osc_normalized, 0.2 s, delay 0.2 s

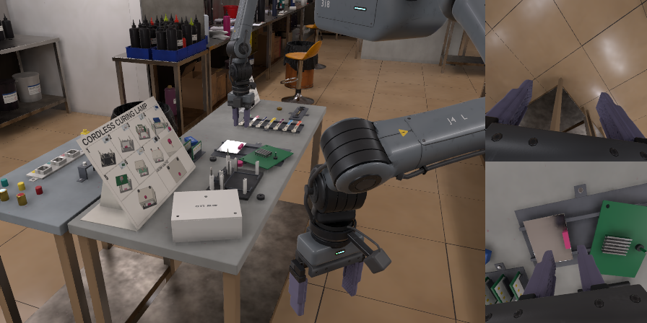R 111 -538 119, -1 0 -100, -71 71 1, 34. L 399 430 192, 0 0 -100, 100 0 0, 94. Base. Camera 739 842 693, -37 -82 -44, -91 42 0

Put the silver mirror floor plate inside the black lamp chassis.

[-0.004, 0.000, -0.041, 0.000, 0.000, 0.000, 0.28, 0.001, 0.000, -0.040, 0.000, 0.000, 0.000, -1.00, 0.000, 0.000, 0.000]
